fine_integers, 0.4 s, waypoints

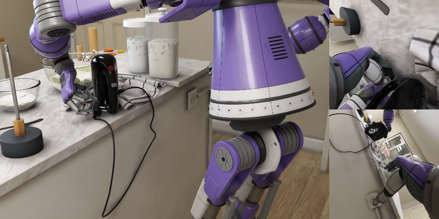R 333 -224 906, 64 16 -75, 30 85 43, 96, tips 15 -12 123, 21 106 124, 4 106 125, -13 107 122. L 343 314 899, -30 -72 -62, 55 -67 51, 32, tips 15 -22 124, 24 -66 125, 6 -72 125, -10 -43 56. Base. Camera -821 746 1346, 80 -49 -36, -53 -85 -2
33310,-22370,90595,5777,24053,4336,9600,1550,-1227,12272,2088,10556,12409,382,10610,12539,-1265,10709,12197,34289,31378,89876,22656,5385,-6671,3215,1538,-2163,12404,2363,-6556,12454,620,-7199,12545,-996,-4278,5579,0,0,0

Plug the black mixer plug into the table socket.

33314,-22367,90592,5777,24054,4335,9595,1554,-1227,12271,2092,10554,12411,369,10688,12528,-1260,10708,12199,34286,31374,89843,22657,5389,-6675,1749,1627,-3452,12128,2330,-6266,12387,605,-6308,12254,-994,-4248,5597,9,11,0
